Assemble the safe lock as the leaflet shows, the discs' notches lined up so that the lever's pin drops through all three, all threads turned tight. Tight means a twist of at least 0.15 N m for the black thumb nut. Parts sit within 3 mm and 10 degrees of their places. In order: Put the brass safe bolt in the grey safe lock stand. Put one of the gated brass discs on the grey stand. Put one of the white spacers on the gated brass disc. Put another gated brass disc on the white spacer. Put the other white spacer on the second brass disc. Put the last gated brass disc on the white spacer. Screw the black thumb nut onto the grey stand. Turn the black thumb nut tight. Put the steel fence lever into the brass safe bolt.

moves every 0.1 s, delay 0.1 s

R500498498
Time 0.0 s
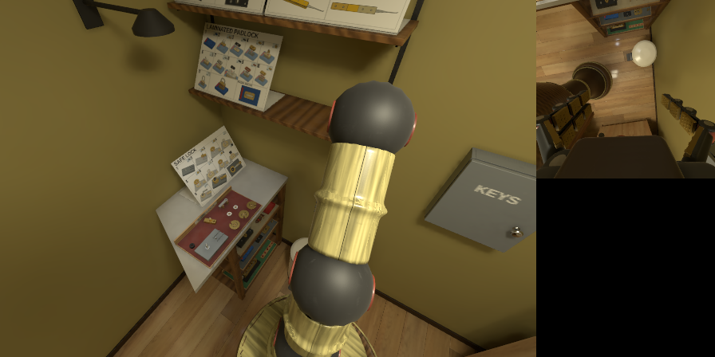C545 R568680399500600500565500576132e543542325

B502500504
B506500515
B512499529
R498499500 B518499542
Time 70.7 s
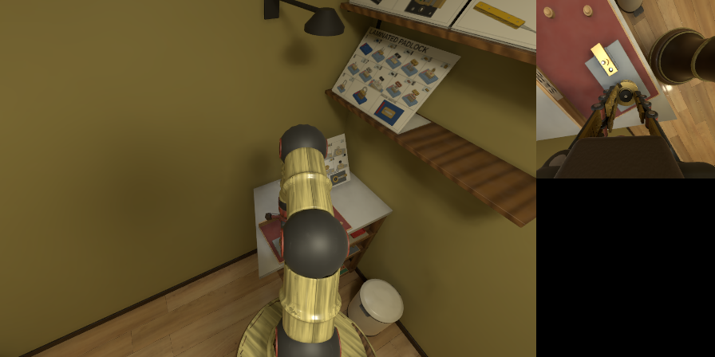C545 R529747402500600500504500400035e528581361

R501498498500448500500
R501498498500448500500
R501498499500448500500
R500498499500448500500
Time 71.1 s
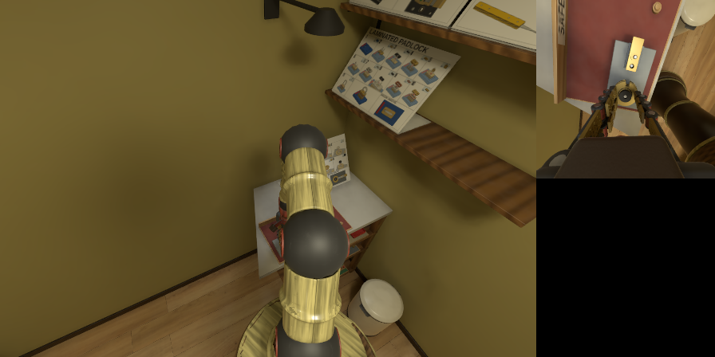C545 R529747402500600500574500433035e528581361

R500499499500448500500
R500499499500448500500
R500498499500448500500
R500498499500448500500
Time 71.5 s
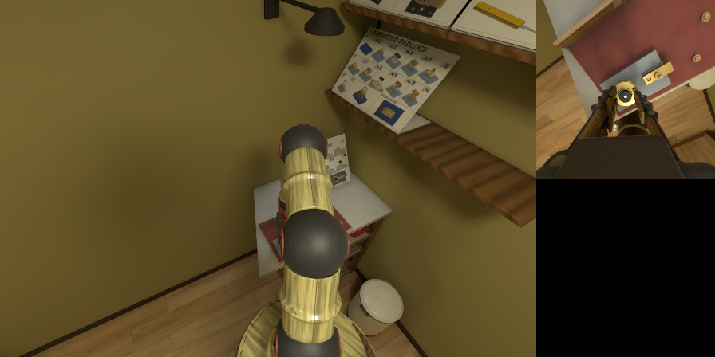C545 R529747402500600500600500496035e528582361

R500498499501448500500
R500498499501448500500
R501498499500448500500
R500498499500447500500
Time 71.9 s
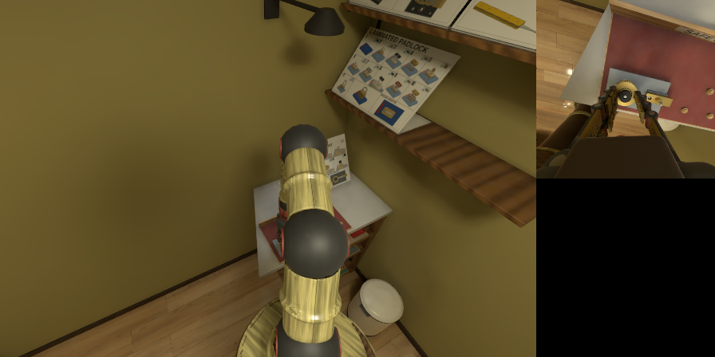C545 R529747402500600500566500575035e528581361

R500498499500447500500
R500499499500448500500
R500499499500448500500
R500498498501448500500
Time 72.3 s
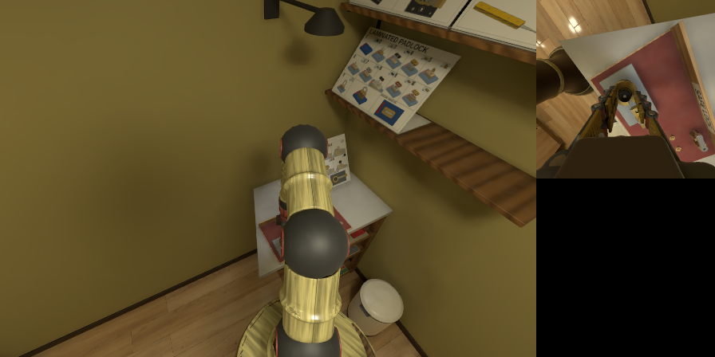C545 R529747403500600499493501600035e528582361

R500498498501448500500
R500498498500448500500
R500498499500449500500
R500498499500457500500
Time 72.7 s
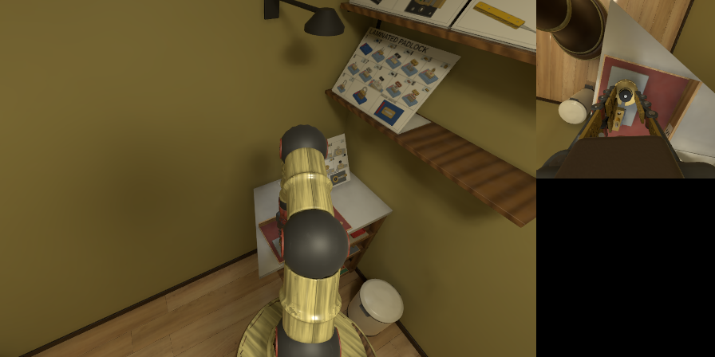C545 R529747402500600500424500565035e528582361

R500498499500467500479
R500498499501481500500
hold
hold
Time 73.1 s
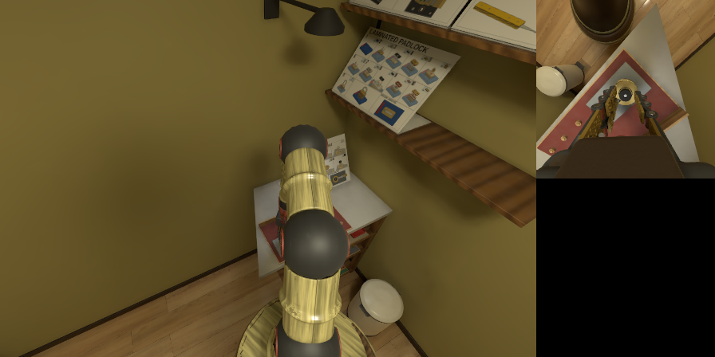C545 R529747402500600500404500529035e528581361

hold
hold
hold
hold
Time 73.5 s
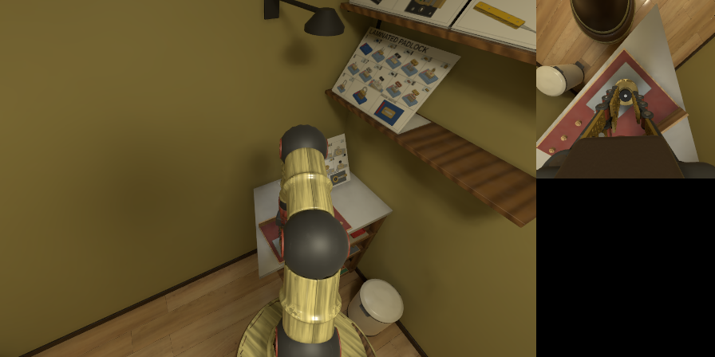C545 R529747402500600500404500529024e528581361

hold
hold
R500499498500522500500
R500499498500544500500
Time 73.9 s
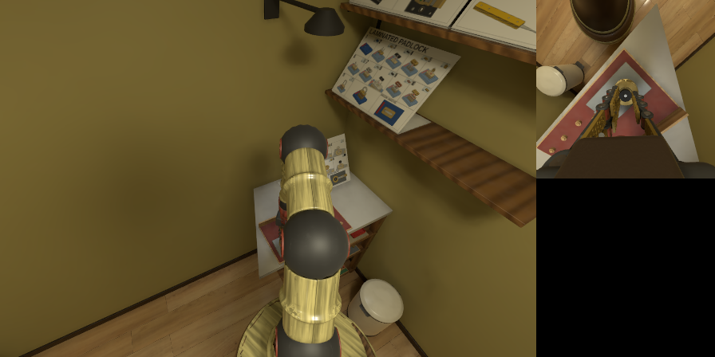C545 R529747402500600500406500533024e528581361

R500499499500552500500
R500499499500552500500
R500499499500552500500
R500499499500552500500
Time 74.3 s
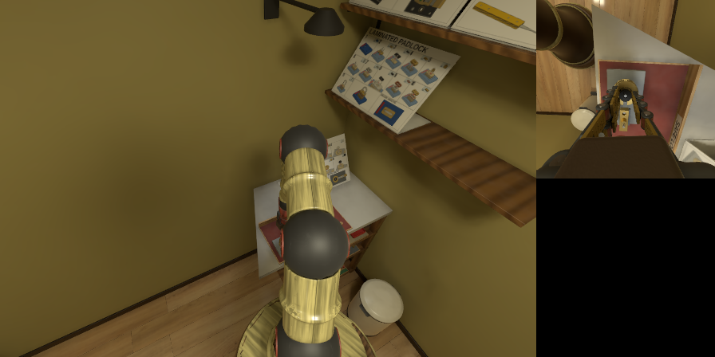C545 R529747402500600500447500585024e528582361

R500499499500552500500
R500499499500552501500
R500499499500552501500
R500499500500553500500
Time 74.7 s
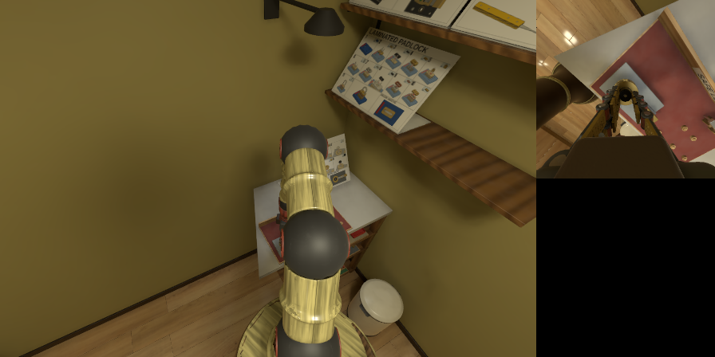C545 R529747402500600500533500594024e528582361

R500499500500553500500
R500499500500552500500
R500499500501552500500
R500499500501552500500
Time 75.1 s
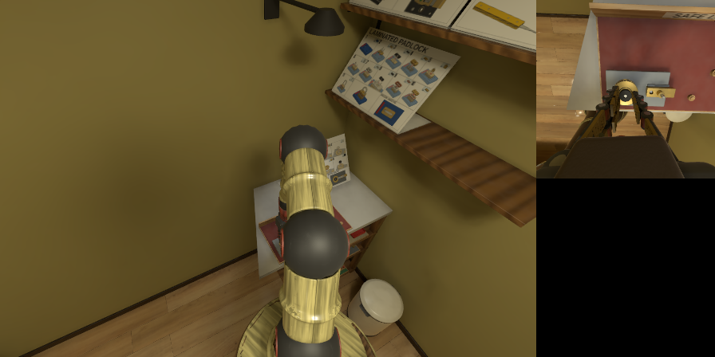C545 R529747402500600499586500551024e528582362

R500499500501552500500
R500499500501552500500
R500499500501553500500
R501499500501553500500
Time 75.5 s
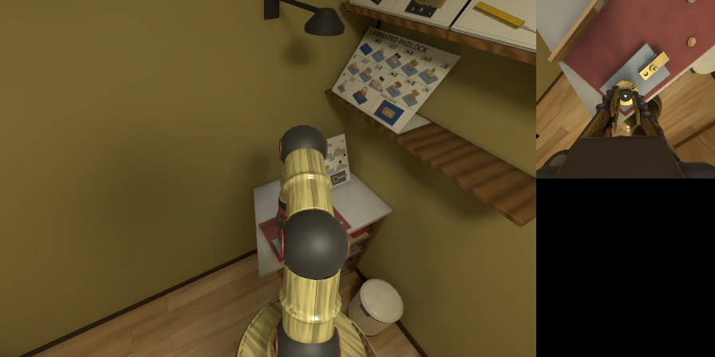C545 R529747402500600500594500465024e528582361

R501499500501552500500
R501499500500552500500
R501499500500552500500
R501499499501553500500
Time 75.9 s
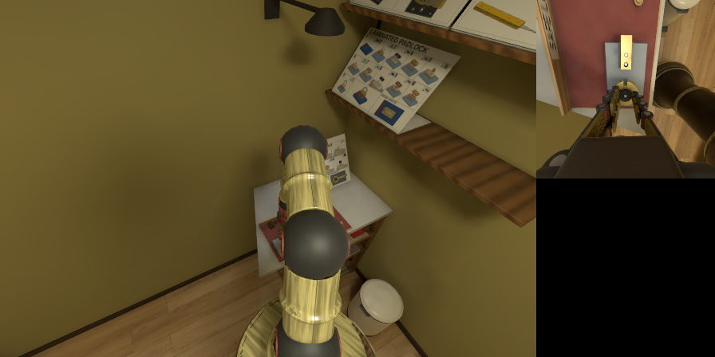C545 R529747402500600499541499409024e528582361

R501499499501553500500
R501499499500552500500
R501499499500552499500
R501499499500552499500
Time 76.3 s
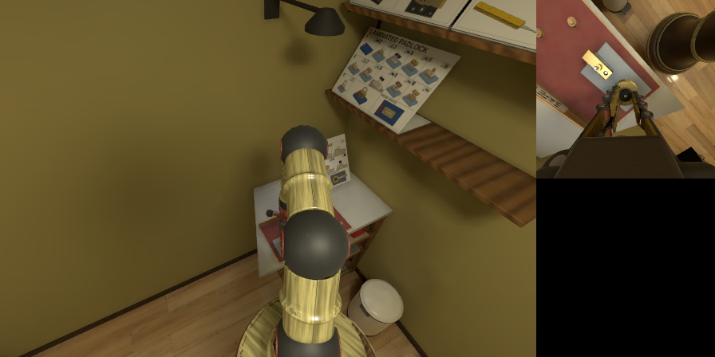C545 R529747402500600500463500407024e528582361

R501499499500552500500
R501499499501551500500
R501499498500544500500
R500499498500534500511
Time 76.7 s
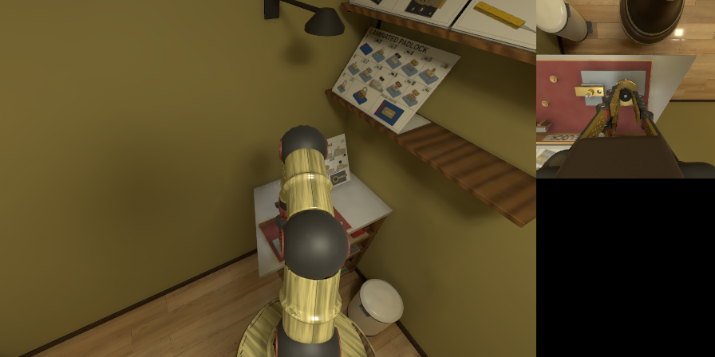C545 R529747402500600500409500459024e528582361

R500499498500519500500
hold
hold
hold
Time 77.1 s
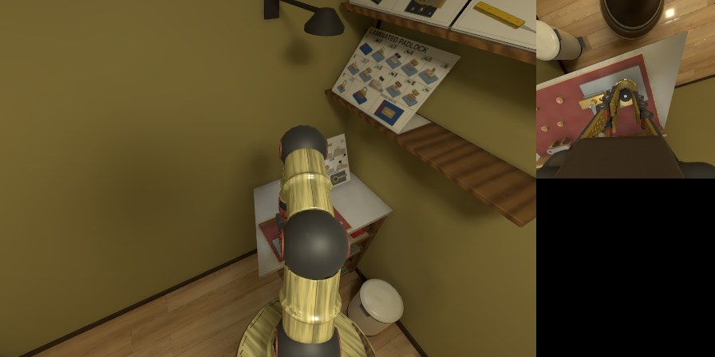C545 R529748402500600500402500482025e528582361

R500498499
hold
hold
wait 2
R500498499500478500500
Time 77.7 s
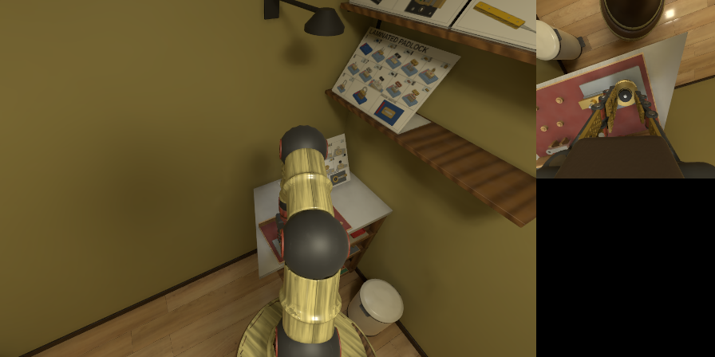C545 R529748402500600500402500481035e528582361

R500498499500456500500
R501498498500448500500
R501498498501448500500
R500498498501448500500
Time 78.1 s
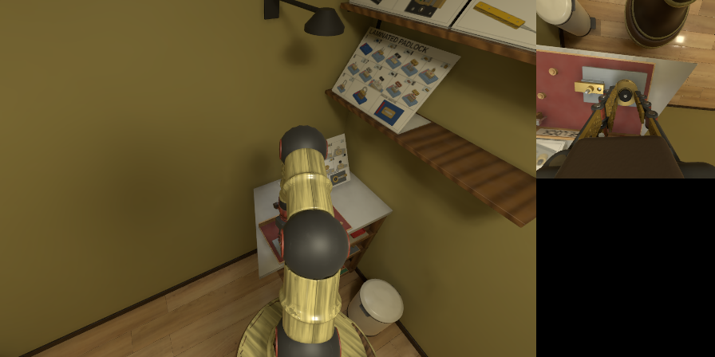C545 R529748402500600500418500442035e528582361

R500499498500448500500
R500499498500448500500
R501499499500448500500
R501498499500448500500
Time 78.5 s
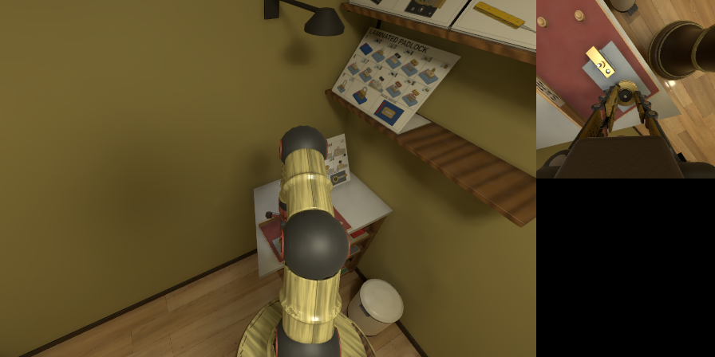C545 R529748402500600500494500400035e528582361

R500498498500448500500
R500498499500448500500
R501498499500447500500
R501498499501447500500
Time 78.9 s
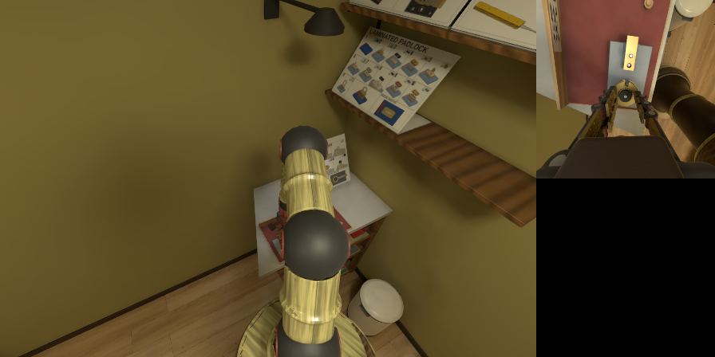C545 R529748402500600500567500425035e528582361

R500499499501448500500
R500499498500448500500
R500498499500448500500
R500498499500448500500
